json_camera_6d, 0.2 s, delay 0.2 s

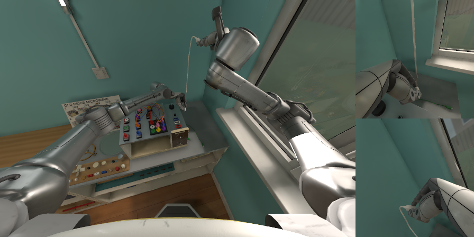R 98 -307 474, -58 -28 76, 72 -61 32, 1, tips 17 39 134, 18 63 135, 7 48 69, -11 47 61. L 45 -74 813, 41 78 47, -57 62 -53, 1, tips 16 -37 135, 17 -62 136, 7 -47 80, -11 -43 71. Base. Head 0 49. Camera 1637, 0 -66 -75
{"right": {"position": [0.098, -0.307, 0.474], "rotation": [-0.377, -0.736, -0.562, 0.721, -0.614, 0.321], "gripper": 0.001, "thumb": [0.017, 0.039, 0.134], "index": [0.018, 0.063, 0.135], "middle": [0.007, 0.048, 0.069], "ring": [-0.011, 0.047, 0.061]}, "left": {"position": [0.045, -0.074, 0.813], "rotation": [0.708, 0.048, -0.705, -0.574, 0.621, -0.534], "gripper": 0.001, "thumb": [0.016, -0.037, 0.135], "index": [0.017, -0.062, 0.136], "middle": [0.007, -0.047, 0.080], "ring": [-0.011, -0.043, 0.071]}, "base": [0.000, 0.000, 0.000], "head": [0.001, 0.850]}

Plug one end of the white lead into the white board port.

{"right": {"position": [0.098, -0.307, 0.474], "rotation": [-0.378, -0.736, -0.562, 0.721, -0.615, 0.321], "gripper": 0.000, "thumb": [0.016, 0.046, 0.132], "index": [0.018, 0.056, 0.133], "middle": [0.007, 0.049, 0.068], "ring": [-0.011, 0.047, 0.061]}, "left": {"position": [0.045, -0.074, 0.813], "rotation": [0.708, 0.048, -0.705, -0.574, 0.621, -0.534], "gripper": 0.000, "thumb": [0.019, -0.068, 0.121], "index": [0.023, -0.032, 0.121], "middle": [0.007, -0.047, 0.076], "ring": [-0.011, -0.043, 0.066]}, "base": [0.000, 0.000, 0.000], "head": [-0.001, 0.850]}
